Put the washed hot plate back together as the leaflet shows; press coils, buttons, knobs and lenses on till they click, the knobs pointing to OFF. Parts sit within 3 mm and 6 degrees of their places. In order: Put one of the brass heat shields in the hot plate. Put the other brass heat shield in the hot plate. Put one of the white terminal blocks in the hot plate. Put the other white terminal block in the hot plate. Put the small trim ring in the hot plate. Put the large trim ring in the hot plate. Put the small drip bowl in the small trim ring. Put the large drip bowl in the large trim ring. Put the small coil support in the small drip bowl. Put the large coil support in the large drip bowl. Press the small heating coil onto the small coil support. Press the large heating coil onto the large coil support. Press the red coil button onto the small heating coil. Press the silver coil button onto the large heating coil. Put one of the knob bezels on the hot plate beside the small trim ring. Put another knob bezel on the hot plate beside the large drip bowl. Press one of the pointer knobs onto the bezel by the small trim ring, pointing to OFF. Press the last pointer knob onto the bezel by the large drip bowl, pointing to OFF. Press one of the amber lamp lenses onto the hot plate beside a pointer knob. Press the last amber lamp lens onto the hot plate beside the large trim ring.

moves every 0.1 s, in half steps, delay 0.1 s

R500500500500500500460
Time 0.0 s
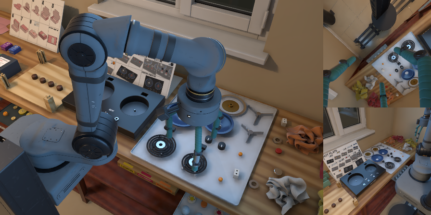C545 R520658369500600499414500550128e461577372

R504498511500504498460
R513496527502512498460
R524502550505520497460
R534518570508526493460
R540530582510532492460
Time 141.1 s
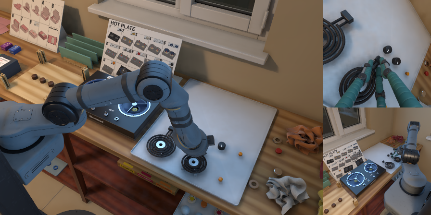C545 R539737428528584547542445572025e494621396

hold
R494484509
R483468521
R465460542
R449460559
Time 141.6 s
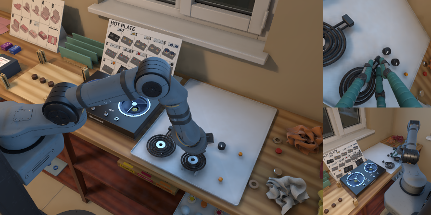C545 R537733431528584547542445572024e491615400

R439464569
R434468574
R433472576
R433474578502498502500
R433478578
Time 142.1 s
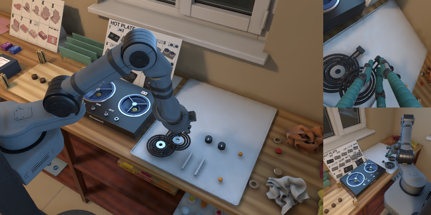C545 R522724448528584547542445572024e483606413

R435480576500498502500e449476569
R433480576
R430482579
R431484578
R433486578
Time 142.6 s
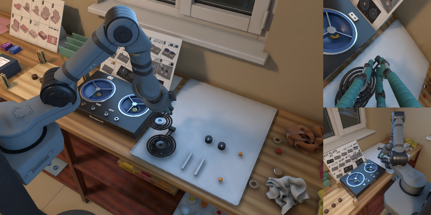C545 R504718469527584547542445572024e470599432

R433490578
R433492578
R435496576500498500500
R436500572
R449506557
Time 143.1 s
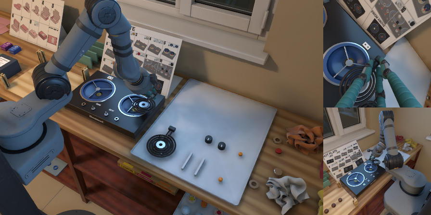C545 R485716493527584547542445573024e452596454

R465510540
R479510522
R489510512
R495508505
R498506502
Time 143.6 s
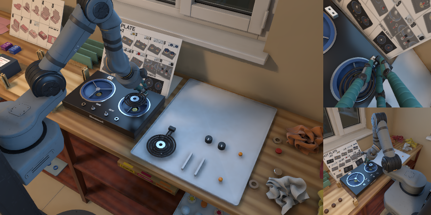C545 R478718501527584547542445573024e448598460

R500504500
R500502500
hold
hold
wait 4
R498502498501500496500
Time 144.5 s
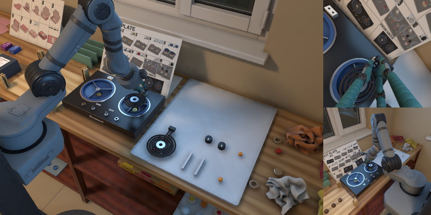C545 R478720501527584548542445573024e449599461

R496504497503500495500
R495504497503500495500
R496504497501500496500
R498508500500500498500
R500510500
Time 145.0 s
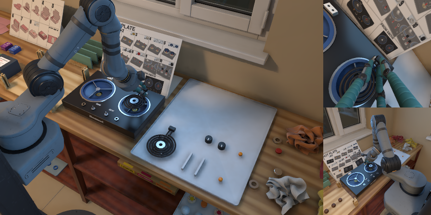C545 R477721501530581549539442572024e449602462

R500508500
R500508498
R500508498
R500506500
R500506500
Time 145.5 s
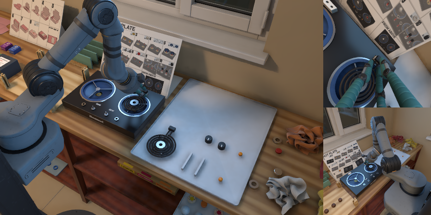C545 R477724501530581550539442571024e451604462

R500508500
R500510500
R500510500
R502500500
R500500500
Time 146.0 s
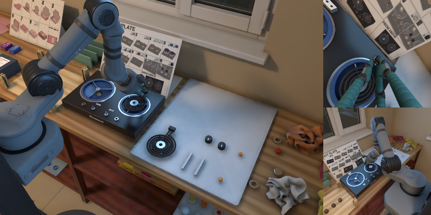C545 R477724501530581550539441571024e452605463

hold
hold
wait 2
R500502500498500500514
R500502500498500500505
hold
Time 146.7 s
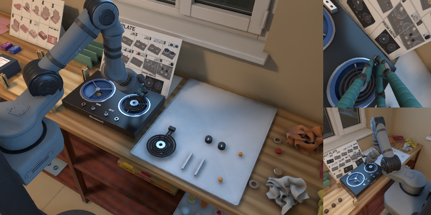C545 R477724501530581550539442571027e451605463

hold
R500500500500500500505
hold
hold
hold
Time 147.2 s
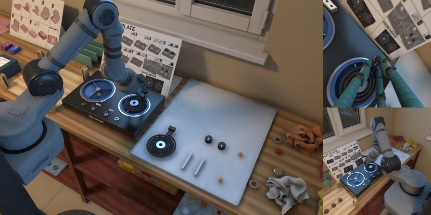C545 R477724501530581550539442571034e451605463

R503480495
R507460487500502500504
R520452463
R533456437500502502500e498460432
R550474418e506476420
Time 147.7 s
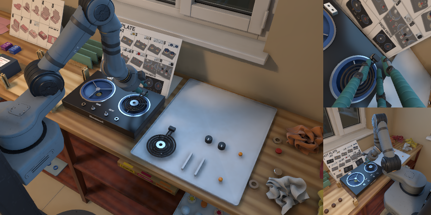C545 R480716495531581549540442571038e449596453

R554492409498502502500e522494423
R552508407498504502500e537504428
R554516407497504504500e547514430
R554522409e553518429
R551528411498502502500
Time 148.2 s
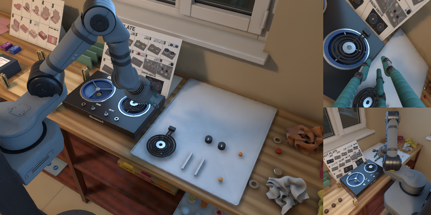C545 R494716471530583547543444571038e459598433

R549534414498504502500
R545536420
R535534438500502502500
R525528456
R515520475498502500500
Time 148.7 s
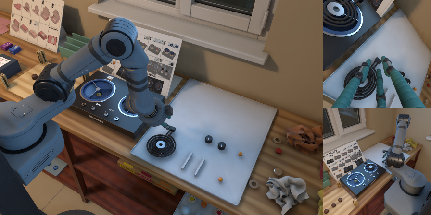C545 R505725450529584546545445570038e473606417

R507516487
R503512495
R503508496
hold
hold
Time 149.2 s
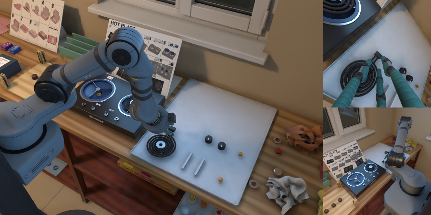C545 R507729447530584545546446570038e474608416

hold
hold
hold
R500508508500498500500
R501514516500496500500
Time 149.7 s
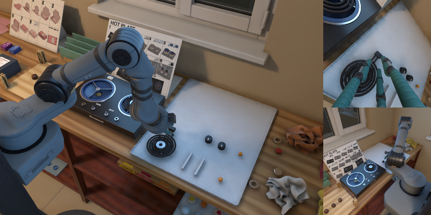C545 R507729448530584545545446571038e475609416

R502518519500494500500
R505518515500494500500
R507524514
R509530514500498500476
R506522511
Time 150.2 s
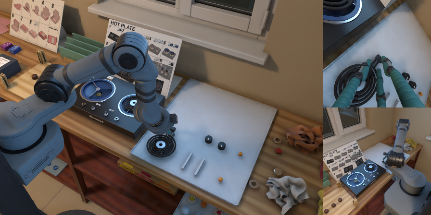C545 R508736452528584547542446572038e478615419

R503508505
hold
R498500500
hold
hold
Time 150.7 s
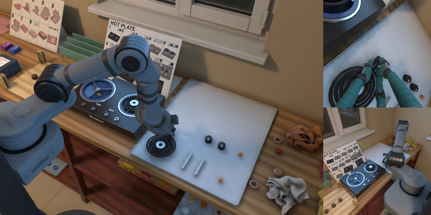C545 R509737453528584547542445572025e479616420

hold
R498478502
R495454505
R482434519500500502500
R466424536
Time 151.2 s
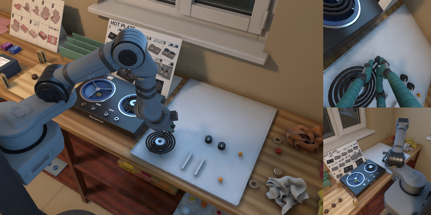C545 R508730454528584547543446572024e477612420

R448430553
R433444566
R428460573
R425470574e424474562
R423476576e411482563
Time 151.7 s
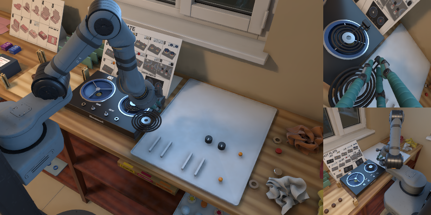C545 R490714472528584547543446572024e455594436

R423480576e401488561
R423486576e406494558
R421490577500498500500e413496555
R423494578
R423496576
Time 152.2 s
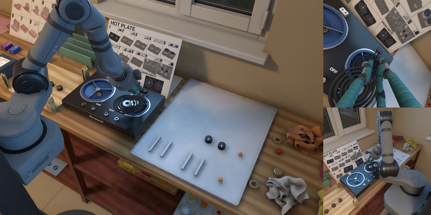C545 R469711493527584548542445572024e431592452

R421500577
R420502579
R421506577
R421510575
R423514576
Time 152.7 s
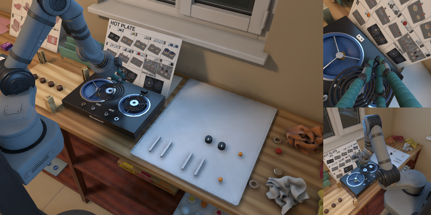C545 R448712515527584547542445572024e412595466

R426518570
R441520557e448528534
R457520542e462524525
R474516525500498502500e481520514
R485514513e490514508
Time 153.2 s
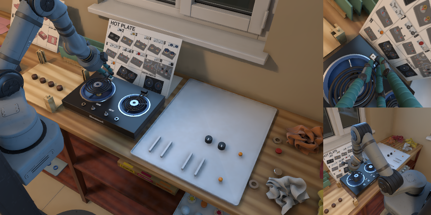C545 R434718529527584547542446573024e399602474

R493512505e502510511
R498508502
hold
hold
hold
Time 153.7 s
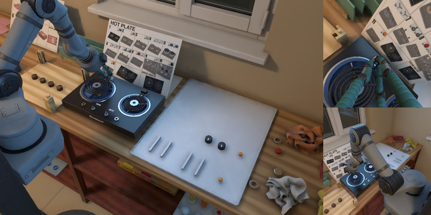C545 R433720530526584547542446573024e400603475

hold
hold
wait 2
R500502500500502498500
R502506502501502494500
R502506502
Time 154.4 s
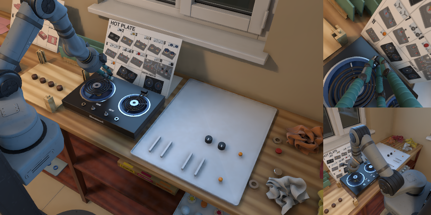C545 R433720530528583548541444572024e399604476

R500506502
R502508500498500500500
R500508500
R498508500
R498508498500500500500
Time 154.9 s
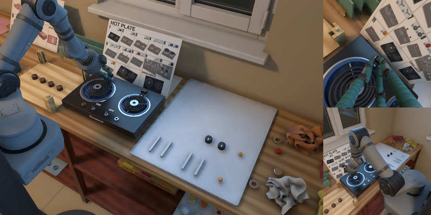C545 R433723530529583548540444573024e399606477

R500508498
R500508498
R500508500
R500510500
R500510500
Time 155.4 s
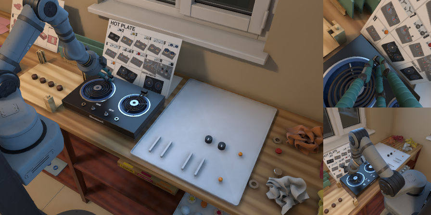C545 R433724530529583548540444572024e400608478

hold
R500500500
hold
hold
hold
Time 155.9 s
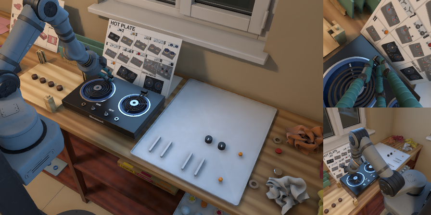C545 R433724530529583548541444572024e400607478

hold
hold
R500502500500500500514
R500502500500500500505
hold
hold
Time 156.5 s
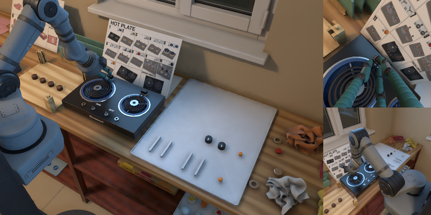C545 R433724530529583548541444572029e400608478

R500500500500500498505
hold
hold
R500498500
hold
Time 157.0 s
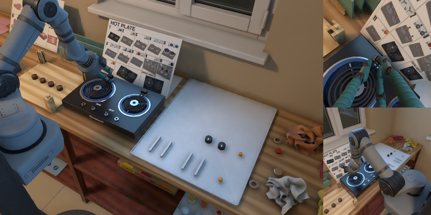C545 R433724530530582548540443572034e399608478

hold
hold
R502480498498498500511
R509460496494496499500
R534450485491490496500
R561450472485486493500
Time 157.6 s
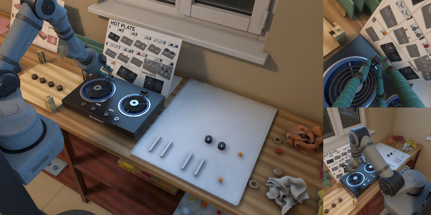C545 R434718529529583547538445575045e400601474

R581460462484484490500
R591472458484482490500
R593482454481482492500
R595486456481482492500
R595490454483482492500
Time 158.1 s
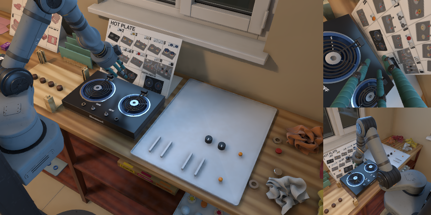C545 R457710518530588538520456587045e415594468

R595494454483482494500
R595496456483482494500
R595496456483482494500
R593498454483482494500
R591500456485482495500
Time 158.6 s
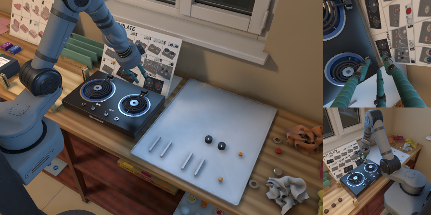C545 R483708506530591527502471596045e439591461

R591502456485482495500
R591502454484480497500
R591502456484480497500
R593502456484480497500
R595504456484480497500
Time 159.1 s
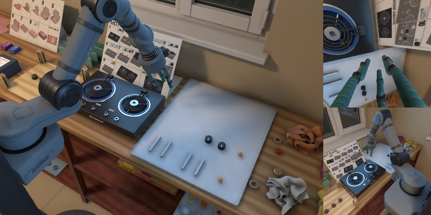C545 R508708493530594517484487598045e458597451

R595504456484480497500
R595504454482480496500
R595504454482480496500
R595506456482480496500
R595506454484480497500
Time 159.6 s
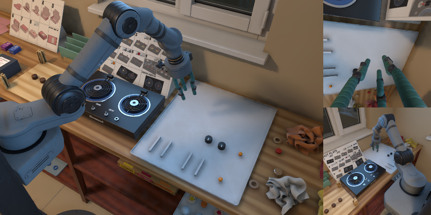C545 R534710481529595507466503594045e473608447

R586506459486482497500
R575504464486484497500
R551504480490488498500
R533502488495492497500
R515500495
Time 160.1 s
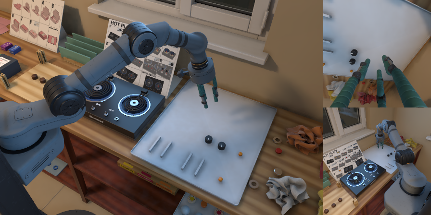C545 R553711472529596500453514587045e483621444

hold
hold
hold
R502500500
B500495500
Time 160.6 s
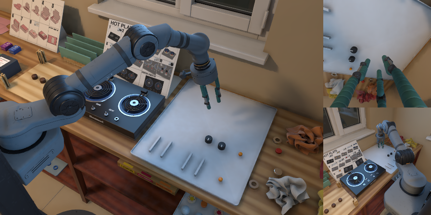C545 R554711471530595500452515587045e483621444

B500486500
B500474500
B500463500
B500454500
B499446500
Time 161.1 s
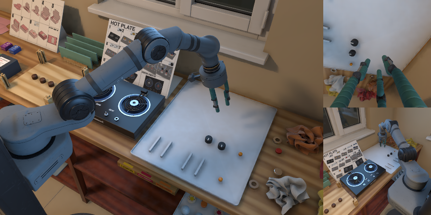C545 R567711463530595500452515587045e496621437

B499440500
B500436500
B500434500
B500435500
B500436500
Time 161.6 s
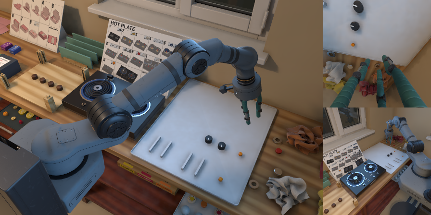C545 R597711446530595500452515587045e526621419

B499439500
B499445500
B500452500
B500460500
B500470500
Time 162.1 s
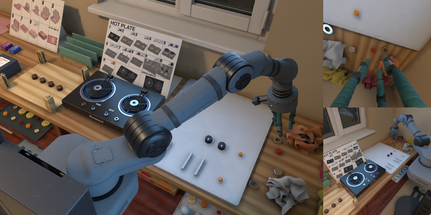C545 R622711431530595500452515587045e551621404

B500481500
B500492500
hold
hold
hold
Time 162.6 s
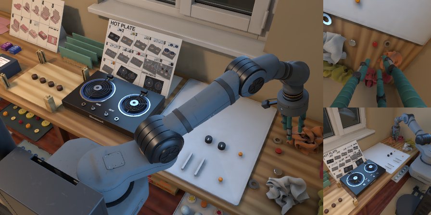C545 R626711429530595500452515587045e555621402

hold
R498520500
R496540501500500502500
R494564501501500504500
R494574499501500504500
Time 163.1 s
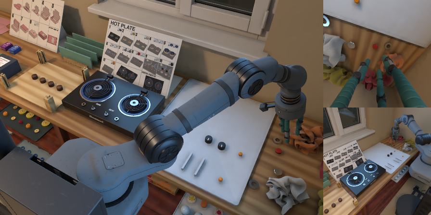C545 R625719429529596500452514586045e556626403

R494568499
R496548501500500502500
R496530501
R496520499502500502500
R498514500
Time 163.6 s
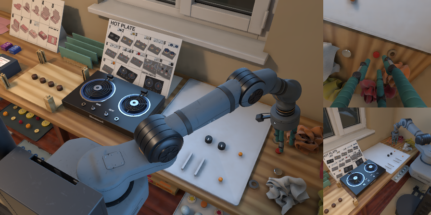C545 R624731429526597500452513587045e558634404

R500508500
hold
R500500502
R500500500
hold
hold
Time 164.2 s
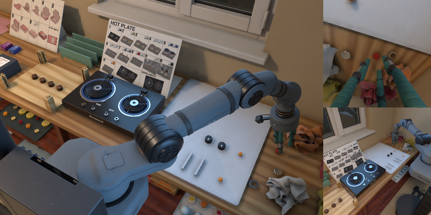C545 R624733429526597500452513587045e558634404

R502510500
R504518501498502500500
R504522501
R506522501
R506522499
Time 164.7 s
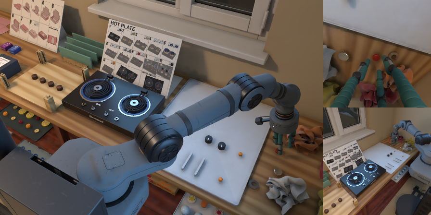C545 R625737429526597499453513587045e559639404

R506520499500500500476
R504514499
R502508500
hold
hold
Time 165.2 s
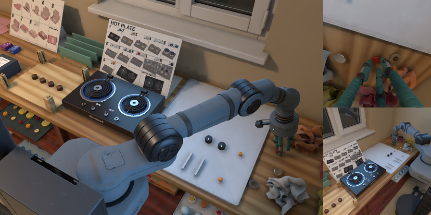C545 R626740429526597499452513587031e559644405

hold
R489482504
R472466508
R445458519
R419460528500500500500
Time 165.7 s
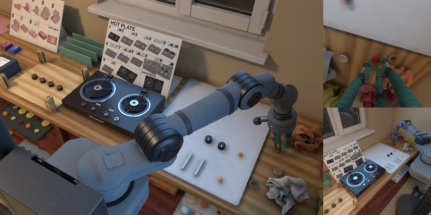C545 R620734431526596500453513587029e557632406

R403464533
R399470534
R397476534
R397478534
R397480536
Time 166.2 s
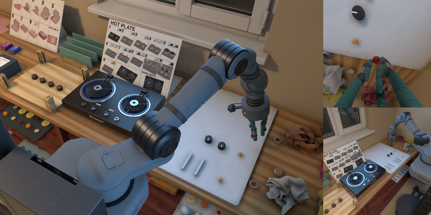C545 R593726441527596501452513587029e542612414

R397482536498500502500
R397484536e439468528
R399486536e440472524
R399488534
R397488536
